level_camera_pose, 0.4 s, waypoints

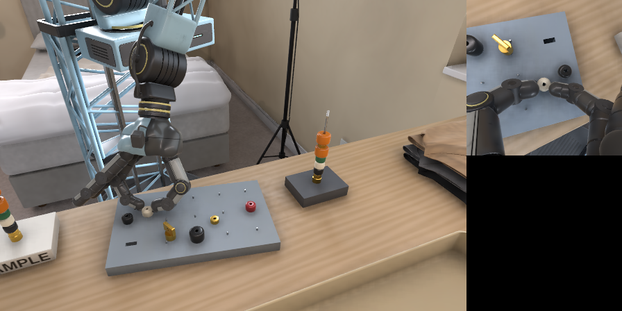R -174 430 454, -10 86 -50, -99 -6 10, 13, tips 0 -19 159, 30 122 160, 0 17 161, -30 125 157. Camera 466, -1 56 83, 100 2 0
R457607364490586450401494510013t500500500i500500500m500500500r500500500

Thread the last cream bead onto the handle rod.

R457604364490586450401494509000t500503497i500491508m500492495r500490508
